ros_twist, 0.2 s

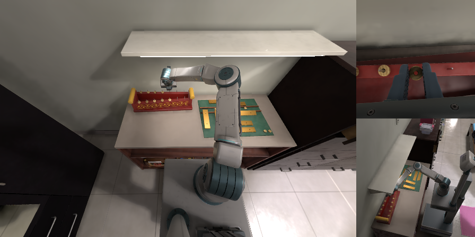R 717 223 146, 51 2 -86, 5 -100 1, 19. Base. Camera -4 151 774, 57 0 -82, 1 -100 0

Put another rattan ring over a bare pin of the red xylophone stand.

twist: {linear: {x: 0.023, y: -0.001, z: -0.045}, angular: {x: 0.00, y: 0.00, z: 0.00}}
gripper: {position: 0.017}
cmd_vel: {linear: {x: 0.000, y: 0.000}, angular: {z: 0.00}}
